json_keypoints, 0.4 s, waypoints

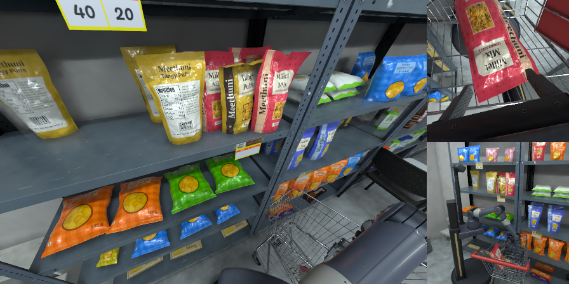R 295 -331 762, -55 43 -72, -60 -80 -2, 100. Base. Head 13 38. Camera 25 172 1581, 77 18 -61, 23 -97 0
{"arm": {"points": [360.7, -382.4, 848.4, 331.1, -282.5, 763.8, 259.0, -378.6, 760.9]}, "base": [0.0, 0.0, 0.000], "head": [0.235, 0.657]}

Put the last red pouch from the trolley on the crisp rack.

{"arm": {"points": [316.6, -414.5, 855.6, 311.5, -311.0, 770.3, 217.1, -385.3, 770.4]}, "head": [0.232, 0.657]}
